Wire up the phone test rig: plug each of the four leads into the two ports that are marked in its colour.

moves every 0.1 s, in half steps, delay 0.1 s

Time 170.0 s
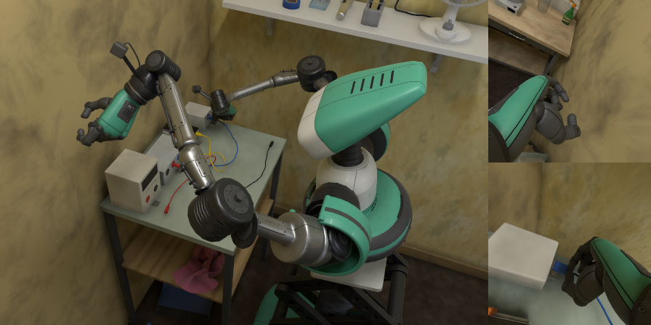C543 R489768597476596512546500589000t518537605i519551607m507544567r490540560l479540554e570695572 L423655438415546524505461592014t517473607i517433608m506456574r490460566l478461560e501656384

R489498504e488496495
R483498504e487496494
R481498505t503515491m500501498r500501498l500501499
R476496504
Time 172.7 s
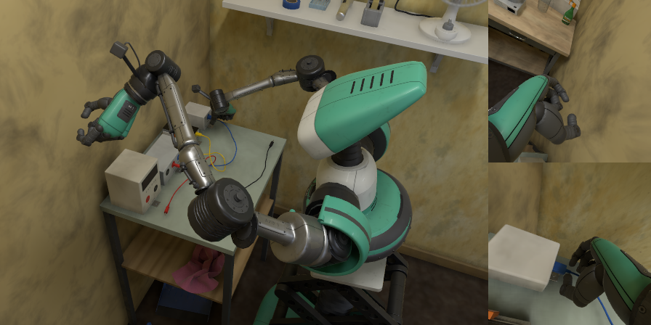C543 R489768598476596512546500589006t518532607i518562608m506543574r490540565l478540559e569694572 L423655438415546524505461592014t517473607i517433608m506456574r490460566l478461560e501656384

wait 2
R501490498t499494500i499505500
R505480497t499491500i499508500
R509468492i499508500
R514460486500498500500
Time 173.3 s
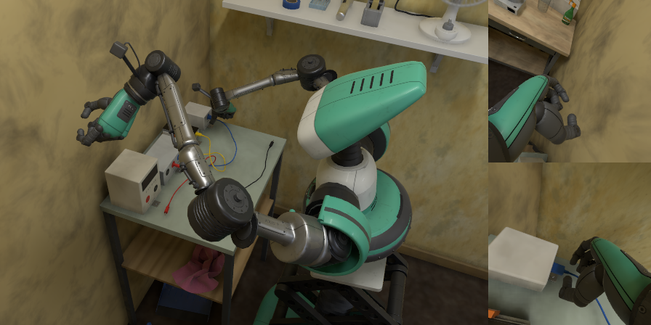C543 R489765597476596512546500589015t517526606i517568608m506543574r490540566l478540559e570694572 L423655439415546524505461592014t517473607i517433608m506456574r490460566l478461560e501656384

R515460466500494500500
R518470442498492499500t500499500
R515482416498488499500
R511490402500484497500
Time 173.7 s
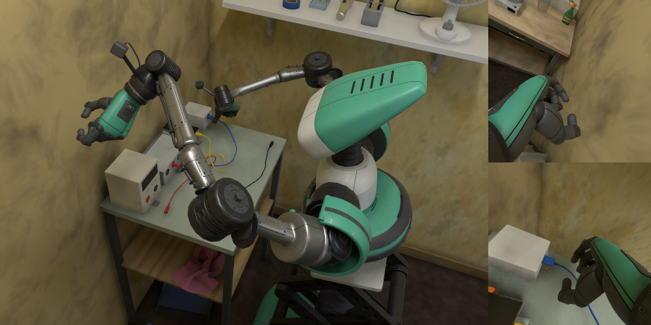C543 R492758589476596511542500591019t517523606i517571608m506543574r490540566l478540559e574691574 L423654439415546524505461592014t517473607i517433608m506456574r490460566l478461560e501656384

R498494394500478497500e482488493
R482498391500474497500e466486487
R471502392498470496500e453490481
R463502391498468496500e450492479
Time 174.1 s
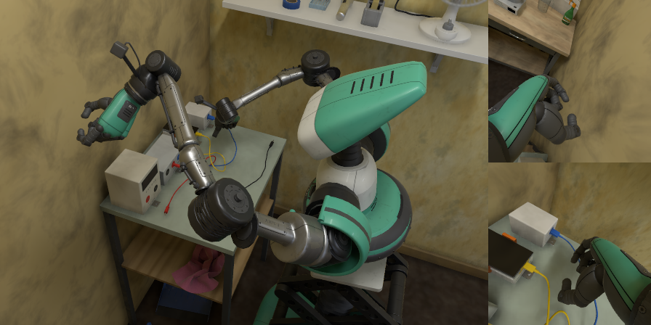C543 R491757567476597508527499596019t517523606i517571608m506543574r490540566l478540559e571689573 L423655438415546524505462592014t517473607i517433608m506456574r490460566l478461560e501656384

R461502391497468497500e442494472
R461502391498468499500e439494467
R459502393498468499500e441492464
R458498392498466499500e443496462
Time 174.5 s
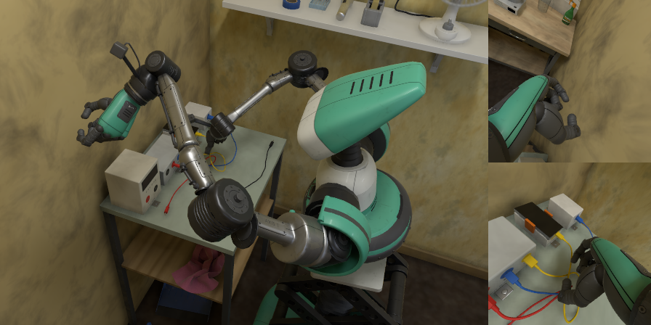C543 R483758545477597502504499600019t517523606i517571608m506543574r490540566l478540559e560688567 L423655439415547524505462592014t517473607i517433608m506456574r490460566l478461560e501656384

R458500392500466497500e439496454
R461506391498468496500
R458498392498468499500
R462504393498468499500
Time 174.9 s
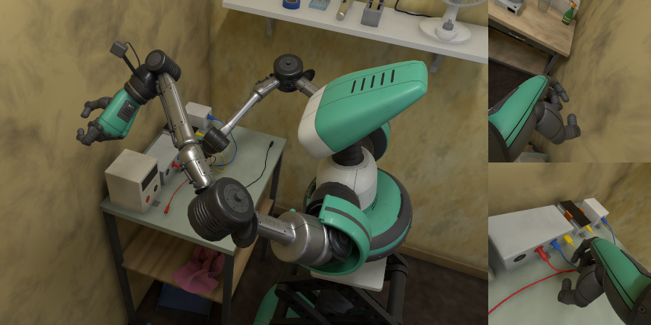C543 R475758525479598497484500599019t517523606i517571608m506543574r490540566l478540559e547687558 L423654438415546524505461592014t517473607i517433608m506456574r490460566l478461560e501656383

R459500393498468499500
R459500393500468497500
R458504397498468499500
R459510408498470499500
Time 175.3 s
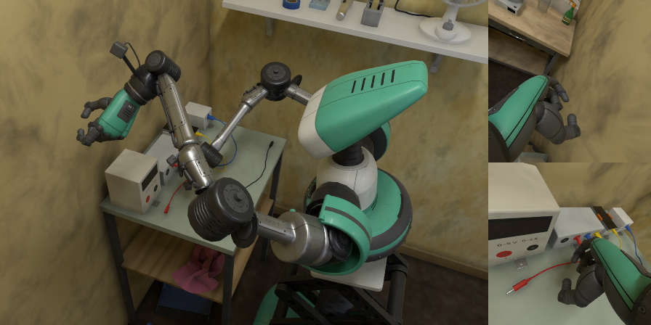C543 R467759502482598492462501592019t517523606i517571608m506543574r490540566l478540559e537688546 L423655439415546524505461592014t517473607i517433608m506456574r490460566l478461560e501656383

R462520434498474499500
R465528460498478499500
R473530485500484500500
R481524497499490502500
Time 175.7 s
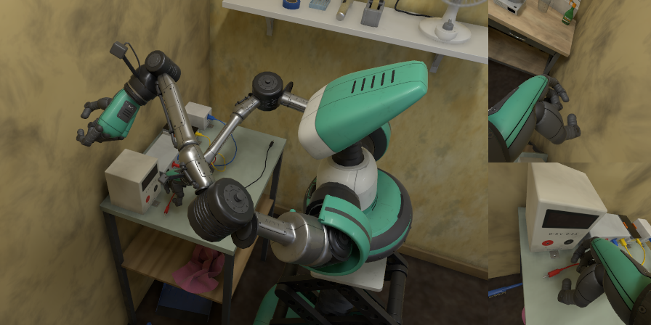C543 R458764487486598488444502583019t517523606i517571608m506543574r490540566l478540559e530691536 L423655438415546524505461592014t517473607i517433608m506456574r490460566l478461560e501656383

R492512504
R497504503
hold
hold
R500510497
